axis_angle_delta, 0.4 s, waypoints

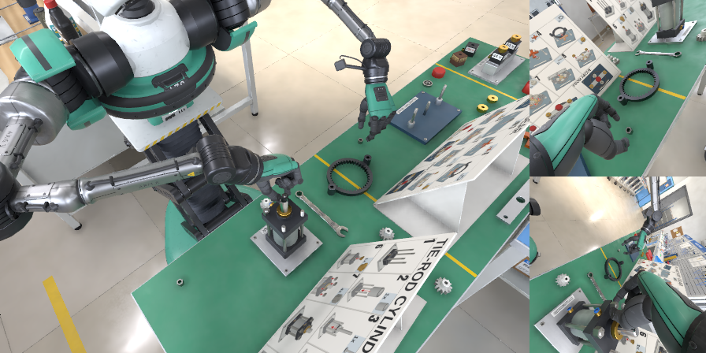R 460 27 150, 35 8 -93, -24 97 0, 1, tips 15 35 124, 16 58 125, 7 43 72, -10 40 64, -21 39 58. L 406 388 44, -6 -12 -99, -89 45 0, 21, tips 15 -21 124, 15 -72 125, 6 -43 73, -10 -40 66, -21 -39 59. Base. Camera 756 -223 733, -50 34 -80, 65 76 -8

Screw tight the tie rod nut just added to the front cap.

right rotation: -0.03 -0.01 -1.00 30.8; gripper: 0.0; thumb: 0.1 1.3 -0.4; index: 0.2 -1.3 -0.5; middle: 0.0 0.0 -0.4; ring: 0.0 0.0 -0.4; little: 0.1 0.1 -0.4
left position: 0.0 0.0 0.0; rotation: 0.44 -0.52 -0.73 0.5; gripper: 2.1; thumb: 0.0 0.0 0.0; index: 0.0 0.0 0.0; middle: 0.0 0.0 0.0; ring: 0.0 0.0 0.0; little: 0.0 0.0 0.0
base: 0.0 -0.1 0.0
